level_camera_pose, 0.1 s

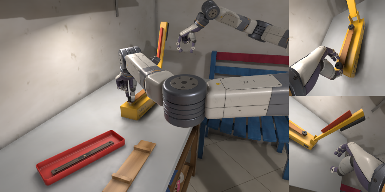R 212 251 1123, 0 100 0, -88 0 47, 44, tips 15 17 125, 24 76 125, 6 76 125, -10 40 66, -22 39 60. L -70 377 829, 0 100 0, 29 0 -96, 38, tips 16 -20 124, 25 -73 125, 6 -74 125, -10 -41 61, -22 -40 56. Base. Camera 475, -1 41 91, 100 3 0
R553563531500600500412500547044t500500500i500500500m500500500r500500500l500500500 L483594457500600500529500404038t500500500i500500500m500500500r500500500l500500500 B500500500

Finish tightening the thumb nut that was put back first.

Rm500501500 L483594457500600500529500404037t500499500m500501500r500501503l501501502
